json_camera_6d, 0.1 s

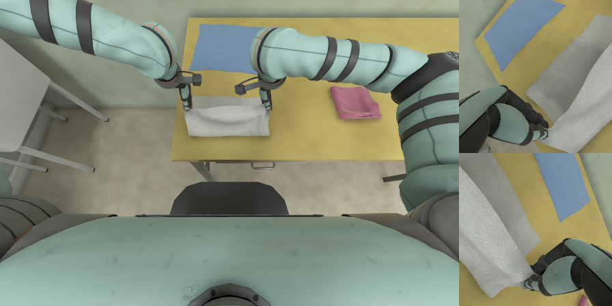R 118 -143 480, 26 64 72, 1 -75 66, 0, tips 12 39 104, 19 41 105, 3 41 107. L -131 -146 482, 0 66 75, -1 75 -66, 0, tips 11 -35 105, 18 -41 105, 3 -39 106. Base. Head 0 63. Camera 1325, 0 -32 -95
{"right": {"position": [0.118, -0.143, 0.480], "rotation": [-0.966, 0.164, 0.202, 0.012, -0.747, 0.665], "gripper": 0.000, "thumb": [0.012, 0.039, 0.104], "index": [0.019, 0.041, 0.105], "middle": [0.003, 0.041, 0.107]}, "left": {"position": [-0.131, -0.146, 0.482], "rotation": [1.000, 0.007, -0.003, -0.007, 0.751, -0.660], "gripper": 0.000, "thumb": [0.011, -0.035, 0.105], "index": [0.018, -0.041, 0.105], "middle": [0.003, -0.039, 0.106]}, "base": [0.000, 0.000, 0.000], "head": [-0.001, 1.100]}

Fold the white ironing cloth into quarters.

{"right": {"position": [0.118, -0.153, 0.499], "rotation": [-0.966, 0.179, 0.188, 0.012, -0.692, 0.722], "gripper": 0.000, "thumb": [0.018, 0.070, 0.084], "index": [0.014, 0.017, 0.091], "middle": [0.005, 0.026, 0.097]}, "left": {"position": [-0.131, -0.157, 0.502], "rotation": [1.000, 0.006, -0.004, -0.007, 0.696, -0.718], "gripper": 0.000, "thumb": [0.018, -0.069, 0.084], "index": [0.015, -0.018, 0.091], "middle": [0.005, -0.026, 0.098]}, "base": [0.000, 0.000, 0.000], "head": [-0.002, 1.099]}
